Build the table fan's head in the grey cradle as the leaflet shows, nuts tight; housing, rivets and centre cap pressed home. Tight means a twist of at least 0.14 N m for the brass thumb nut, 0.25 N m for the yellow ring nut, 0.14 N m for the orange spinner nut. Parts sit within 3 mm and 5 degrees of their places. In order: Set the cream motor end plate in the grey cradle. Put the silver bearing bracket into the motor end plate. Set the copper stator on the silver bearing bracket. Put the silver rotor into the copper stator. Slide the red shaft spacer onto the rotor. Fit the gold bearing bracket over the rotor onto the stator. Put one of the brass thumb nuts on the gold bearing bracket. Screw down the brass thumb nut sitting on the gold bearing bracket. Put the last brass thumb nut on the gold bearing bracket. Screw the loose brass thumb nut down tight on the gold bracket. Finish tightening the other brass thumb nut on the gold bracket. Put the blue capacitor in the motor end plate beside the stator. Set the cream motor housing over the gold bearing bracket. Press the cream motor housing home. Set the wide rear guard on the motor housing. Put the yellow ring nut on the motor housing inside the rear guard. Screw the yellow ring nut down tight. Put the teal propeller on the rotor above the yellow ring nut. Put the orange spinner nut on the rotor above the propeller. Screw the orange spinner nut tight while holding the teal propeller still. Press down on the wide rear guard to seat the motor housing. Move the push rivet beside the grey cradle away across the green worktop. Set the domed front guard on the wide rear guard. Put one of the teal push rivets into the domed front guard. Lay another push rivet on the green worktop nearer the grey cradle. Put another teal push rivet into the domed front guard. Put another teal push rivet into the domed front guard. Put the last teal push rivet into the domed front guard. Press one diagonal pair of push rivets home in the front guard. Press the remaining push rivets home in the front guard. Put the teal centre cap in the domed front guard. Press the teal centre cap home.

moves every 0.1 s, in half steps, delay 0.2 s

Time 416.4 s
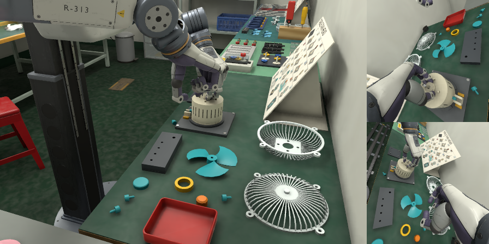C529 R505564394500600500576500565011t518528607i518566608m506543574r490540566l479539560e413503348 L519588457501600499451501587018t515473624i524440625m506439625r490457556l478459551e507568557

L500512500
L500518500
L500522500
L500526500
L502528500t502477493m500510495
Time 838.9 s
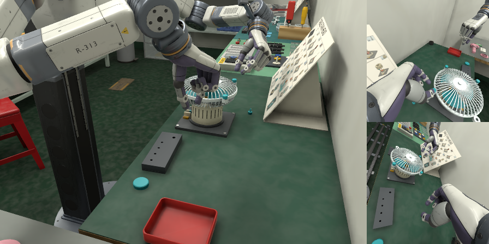C529 R505564394500600500575500566010t515529624i515564625m507543574r490540566l479539560e413539355 L546573469442575469450498587004t516467624i516439625m506456574r490460565l479461559e516550572

L533586509505484487500
L527584507505486489500
L519568504503488494500
L510544503504492496500
L504522502
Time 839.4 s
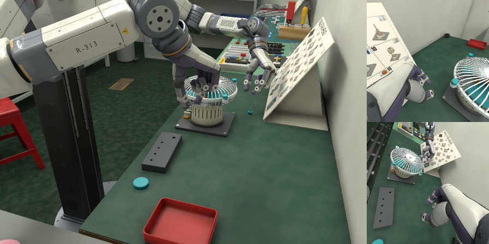C529 R505564394500600500575500566010t515529624i515564625m507543574r490540566l479539560e413539355 L555592472456583465437500578006t515468624i516438625m506456575r490460566l478461560e512555573

hold
L500500500500500498500
hold
hold
L500508500
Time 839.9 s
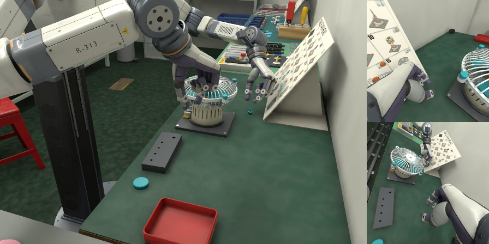C529 R505564394500600500575500566010t515529624i515564625m507543574r490540566l479539560e413539355 L557598472459584464435500576006t515468624i516438625m506456575r490460566l478461560e511557573

L500518500
L500530498
L500534498e497506494
L500532498
L500524500
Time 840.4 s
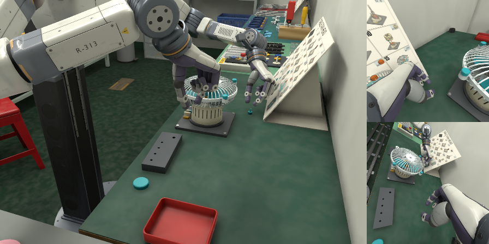C529 R505564394500600500575500566010t515529624i515564625m507543574r490540566l479539560e413539355 L557601472459584464435500576006t515468624i516438625m506456575r490460566l478461560e510558572

L500514500
L500506500
hold
Lt500495500i500505500
hold
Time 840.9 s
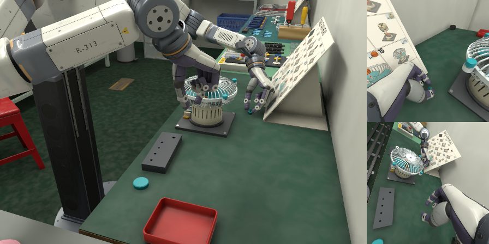C529 R505564394500600500575500566010t515529624i515564625m507543574r490540566l479539560e413539355 L557607472459584464435500576006t515468624i516438625m506456575r490460566l478461560e510559571

Lt500495500i501505500
Lt500495500i501506500
Lt500495500
Li500506500
Lt500497499i500504499m500500499l500500499
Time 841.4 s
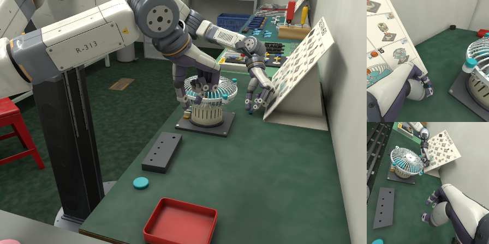C529 R505564394500600500575500566010t515529624i515564625m507543574r490540566l479539560e413539355 L557607472459584464435500576000t515462625i516444626m506456575r490460566l478461560e510559571

Lt500495498i501506498m500500497r500500497l501500497
Li501504498
Lt500495500i500501500m500500497r500500497
Lt500494499
Lt501495499r500499500
